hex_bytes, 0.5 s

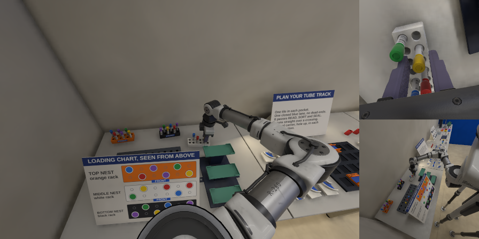R 153 587 482, -2 100 0, -1 0 -100, 28. Base. Camera 1464, 0 67 74, 100 0 0

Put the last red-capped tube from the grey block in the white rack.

78E8285E9800800800BF4800800800
